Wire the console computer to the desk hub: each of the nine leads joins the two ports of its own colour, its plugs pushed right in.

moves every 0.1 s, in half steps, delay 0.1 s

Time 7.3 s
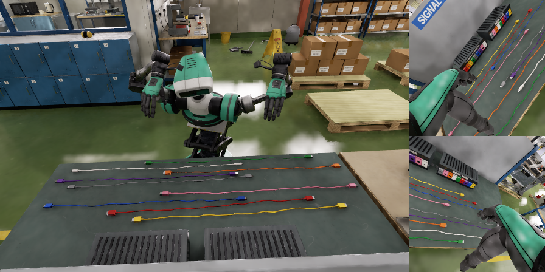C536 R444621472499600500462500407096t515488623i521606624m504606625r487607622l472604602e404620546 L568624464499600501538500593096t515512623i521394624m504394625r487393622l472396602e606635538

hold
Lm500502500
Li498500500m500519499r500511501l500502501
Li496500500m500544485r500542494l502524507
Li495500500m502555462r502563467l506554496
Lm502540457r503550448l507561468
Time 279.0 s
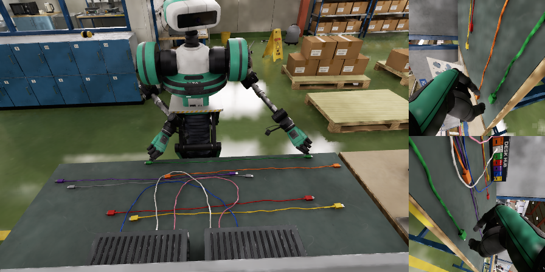C536 R428686464430571499501500400008t515530624i515563625m506544574r490540566l478539559e414638559 L624686466570571500499501600008t515470624i515437625m507457574r490460566l479461559e563629567

hold
R496516498500498500500t500495500i500505500 L504516499t500506500i500494500
R492530496t500493500i500507500 L506532498503498500500
R492534496501498502500 L506536498
R495530497500498503500 L504532499
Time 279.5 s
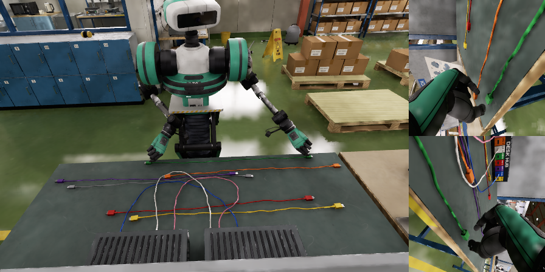C536 R427690464430571499502500400014t515527624i515567625m506544574r490540566l478539559e414638559 L624689466570571501499500600015t515474624i515433625m507456574r490460566l479461559e563630566

R497526500 L503526500
R498518501 L500520500
R500510500
hold
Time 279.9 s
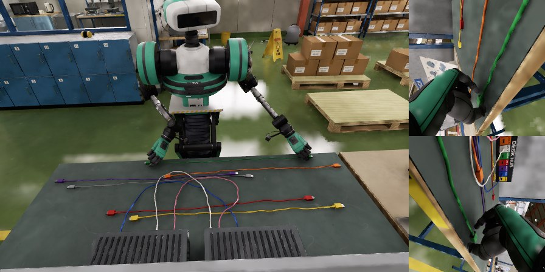C536 R426695464429570498503500400018t515524624i515570625m506544574r490540566l478539559e413639557 L625695466570571501498500600017t515476624i515431625m507456574r490460566l479461559e561633563

Li500499500
R500502500502500499500 L500502500
hold
Li500499501
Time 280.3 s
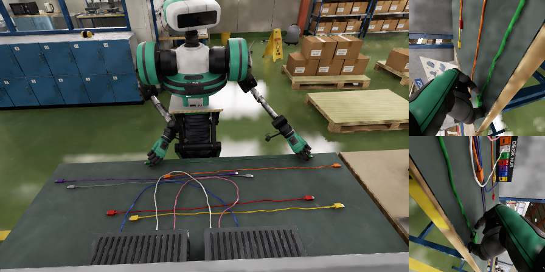C536 R426695463429570498502500400018t514524624i515569625m506544574r490540566l478539559e413639557 L625695466570571501498500600017t515476624i515431625m507456574r490460566l479461559e561633563

Ri500501500
L500504500
L500508500
hold
Li501498500
Rt501500501
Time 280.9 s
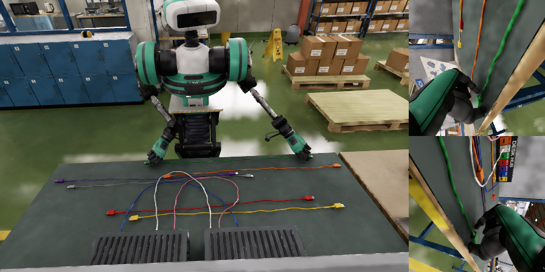C536 R426695464429570498503500400018t514524624i515570625m506544574r490540566l478539559e413639557 L625695466571571501498500600017t514476624i514431625m507456574r490460566l479461559e561634563

Li501498500
Rt501502500i500498500 Lt501498501i501502501
R496500501500494500500t501506500i500496500 L503504497t501496500i501504500
R493500501500490500500 L505500496i501505500
R494500500500492500500t501506500i500496500 L509502498t501494500i501506500
Rt501505500i500496500 L508502501
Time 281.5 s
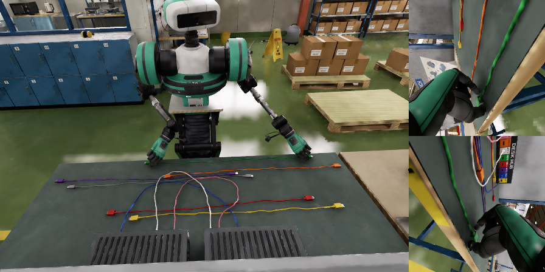C536 R426695464429570496506500400013t514528625i515567625m506544574r490540566l478539559e411638558 L625695465571571501499500600013t515473624i515433625m507456574r490460566l479461559e561634563

Rt500505500i500496500 Lt500496500i500505500
Rt501505500i501495500 Lt500496500i501506500
Rt501506500i501495500 Lt500495500i501507500
Rt501502500i501496500 Lt500498500
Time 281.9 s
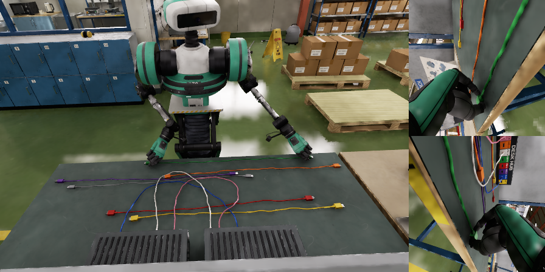C536 R425695463429570495508500400006t514533625i515564626m506544574r490540566l478539559e410637558 L626695465571571501499500600006t515468624i515438626m507456574r490460566l479461559e562633563

Rt501507498i501493498m500500499r500500499 Lt500495498i501508497m500500499
Rt502513495i502488495m500500497r500500497l501501498 Lt501488496i502514495m500500497r500500497l500500498
Rt502517494i503483494 Lt501483494i503518493
Rm500500497r500500497l501501497 Lm500500497r500500497l501500497
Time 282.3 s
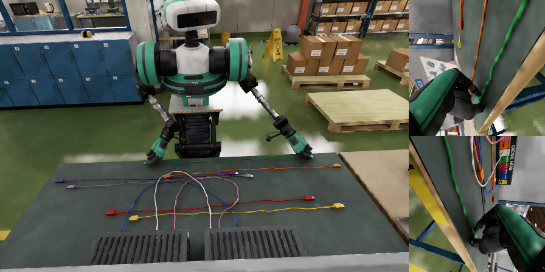C536 R425695463429570494508500400003t515535624i516562625m506544572r490540564l479539558e410637558 L626695465571571501499500600004t515467624i515440626m507456572r490460564l479461558e562633563

Rm500500497r500500497 L501502502i503518493m500500497r500500497
Rm500500497r500500497l500500498 Lt502484495m500500497l501500498
R502498499t502520493i503481493m500500497r500500497l500500498 L500498500t503481493i504521491m500500497r500500497l500500498
R504480492t504529487i505472487m500500497r500500497l500500498 L498480491t504471488i506530486m500500497l500500498
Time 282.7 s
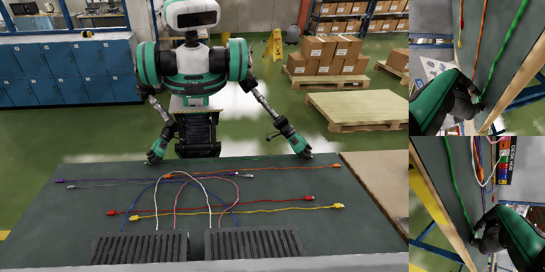C536 R425695463429570494507500400003t515535624i516562625m506544569r490540561l479540555e410637558 L626695465571571501499500600003t515467624i516440626m507456569r491460561l480461555e562633563

R505460481502498499500t503526489i504474489m500500497l500501498 L493458480500502500500t503473489i505527488m500500497r499500497l500500498
R498450460502490499500t502518493i502482493m500500497r500501497l500501498 L478450461500510500500t502481494i503519493m500500497l500499498
R485452442500480500500t502513495i502486495m500500497l500501498 L459452445500520500500t501486496i502514495m500500497r500499498l500499498
R474460425500472500500m500500497l500501498e448510460 L448460432500530500500i502515495
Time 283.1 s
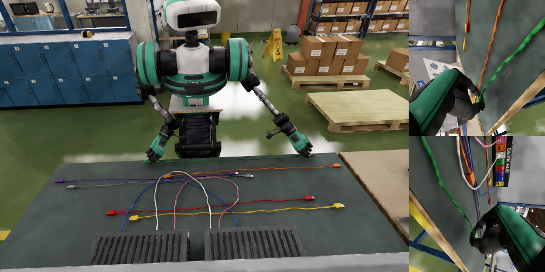C536 R426688459430571493511500401002t514536624i515561625m506544566r490541558l479541553e410638557 L624688461570571499501500600003t515467624i516441626m507456566r490460558l479460553e566632563

R467468418500468500500t503517494i503484494m500501498r499501499e435506450 L441470427500534500500t502485495m500499498l500499499
R466474416500466500500t503521493i503481493e431498446 L440474425500536500500t502483494i503516494r499499499
R469476416499464498500t503524491i504478492r499502499e427490444 L441476427498536501500t503480493i504520492l500499499
R473480421499464498500t504526489i505476490e426482442 L441480430498536501500t503478492i504523491r499498499
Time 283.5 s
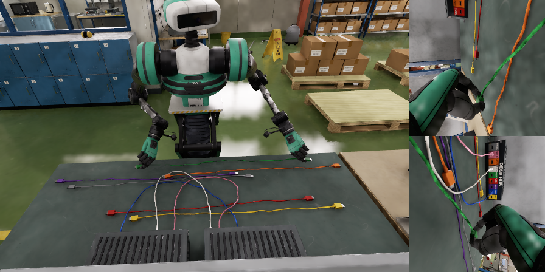C536 R418681439433570475536501407003t515535624i515561625m506545563r490542556l478542551e394639543 L610680443568571480528499596004t515467624i516440626m507455563r490459557l478459551e581627557

R475482427499466498500t504528487i505472487 L439484431500536500500t504475490i504525489
R478486433500466500500t504529486i506471486 L441486432501536502500t504472488i503528486
R483492436500464500500t504529487 L442492434501536502500t505469486i504530484r500499500
R487496441499464498500 L440496435498536501500i506530485
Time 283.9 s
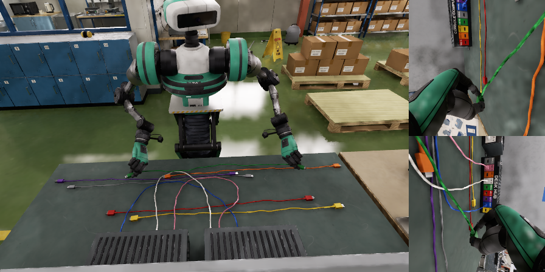C536 R413677423442570459558501419002t515536624i515561625m506545563r490543556l478542551e379633531 L597677428561571464553499585003t515467624i516441626m507455563r490458556l478458551e594623545

R489498444500464497500 L440498438498536501500
R491500445502466499500 L440500438500538503500t504470487
R495502444500466500500 L438500435500538503500
R504504442499464498500 L435502435500536503500e535474411
